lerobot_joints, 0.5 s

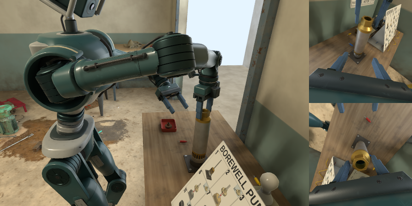R joints 108 19 -113 83 -71 76 105, 506 -69 260, 0 0 -100, 73 69 0, 64. L joints 55 54 -75 126 -132 36 22, 430 47 221, 45 -70 -55, -84 -54 0, 72. Torso joints 456. Base. Camera 268 -746 633, 6 90 -44, 100 -6 1
{"right_j1.pos": 107.6, "right_j2.pos": 18.5, "right_j3.pos": -112.6, "right_j4.pos": 83.0, "right_j5.pos": -70.8, "right_j6.pos": 76.2, "right_j7.pos": 105.2, "right_grip.pos": 58, "left_j1.pos": 54.8, "left_j2.pos": 53.9, "left_j3.pos": -75.0, "left_j4.pos": 126.5, "left_j5.pos": -132.3, "left_j6.pos": 36.1, "left_j7.pos": 21.7, "left_grip.pos": 65, "t1.pos": 455.9, "forward.pos": 0.0, "left.pos": 0.0, "turn_left.pos": 0.0}

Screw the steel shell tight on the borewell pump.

{"right_j1.pos": 110.9, "right_j2.pos": 19.6, "right_j3.pos": -110.7, "right_j4.pos": 83.8, "right_j5.pos": -69.0, "right_j6.pos": 79.2, "right_j7.pos": 105.0, "right_grip.pos": 58, "left_j1.pos": 54.8, "left_j2.pos": 53.9, "left_j3.pos": -75.0, "left_j4.pos": 126.5, "left_j5.pos": -132.3, "left_j6.pos": 36.1, "left_j7.pos": 21.7, "left_grip.pos": 65, "t1.pos": 455.9, "forward.pos": 0.0, "left.pos": 0.0, "turn_left.pos": 0.0}
